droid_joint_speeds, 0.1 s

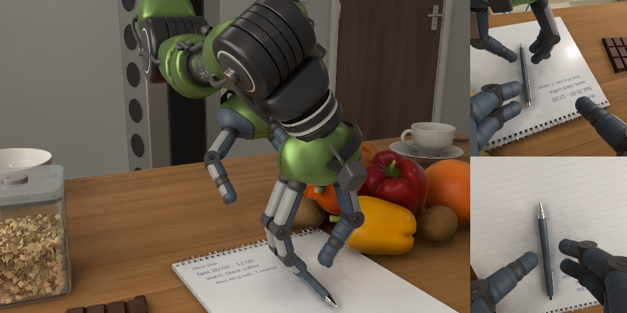R joints 23 43 58 37 -98 97, 684 -411 44, -3 -5 -100, -39 -92 5, 21, tips 0 -19 146, 12 19 147, -12 19 147. L joints -47 40 58 42 -56 71, 581 -389 87, 56 -45 -69, -62 -78 0, 55, tips 0 37 145, 12 -35 146, -12 -35 146. Torso joints 503. Camera 997 -817 303, -70 66 -28, 68 73 -1

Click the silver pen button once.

[-0.01, -0.02, -0.05, -0.01, 0.06, -0.04, 0.90, 0.000, 0.016, 0.000, 0.000, -0.015, 0.000, 0.000, -0.015, 0.000, -0.04, 0.03, -0.31, 0.12, 0.23, -0.20, 0.56, 0.000, 0.000, 0.000, 0.000, 0.000, 0.000, 0.000, 0.000, 0.000, 0.000]
